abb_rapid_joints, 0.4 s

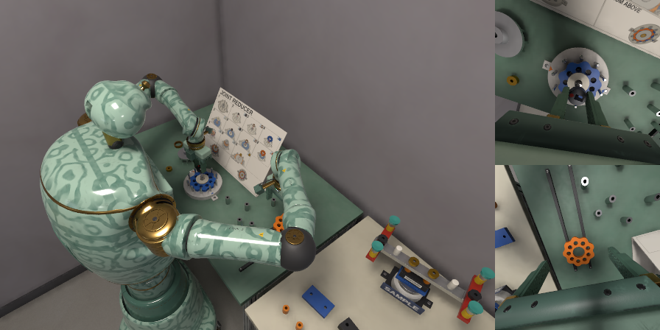R joints 107 54 -101 112 -118 102 -154, 446 -251 163, 0 0 -100, 0 100 0, 110. L joints 94 38 -98 129 113 -101 134, 348 125 107, 0 0 -100, 19 -98 0, 31. Torso joints 336. Base. Camera -17 -697 1002, 42 57 -71, 80 -59 0
T_ROB_R: MoveAbsJ [106.8,54.1,-101.4,112.4,-117.7,102.1,-154.2], vmax, fine, tool0;
T_ROB_R: g_MoveTo 110.0;
T_ROB_L: MoveAbsJ [94.4,38.2,-98.1,129.2,113.3,-100.9,133.6], vmax, fine, tool0;
T_ROB_L: g_MoveTo 30.9;
Set_torso [336.4];
Set_base [0.0,0.0,0.0];

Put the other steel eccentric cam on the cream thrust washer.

T_ROB_L: MoveAbsJ [91.9,38.2,-98.9,128.4,110.1,-100.1,132.4], vmax, fine, tool0;
T_ROB_L: g_MoveTo 0.0;
Set_base [0.0,-0.1,0.0];
